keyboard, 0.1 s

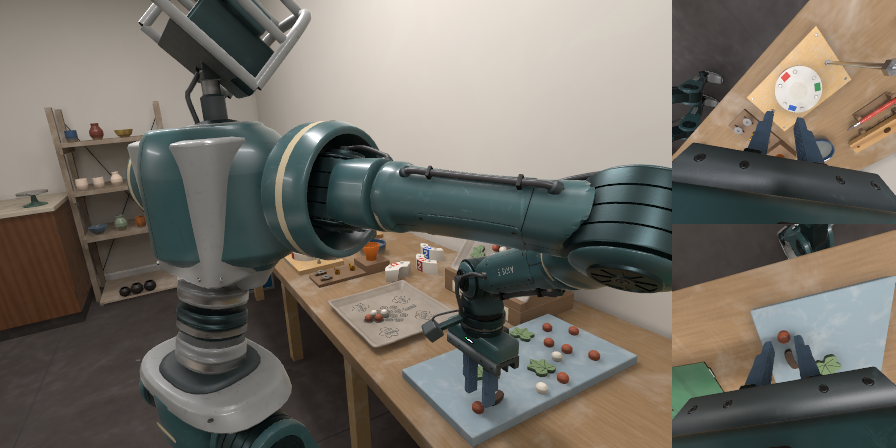R 203 469 562, 0 100 1, -41 -1 91, 29. L -160 306 1369, 1 100 0, 53 -1 85, 30. Base. Camera 528, -2 27 96, 100 8 0

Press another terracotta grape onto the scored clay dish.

R> f9
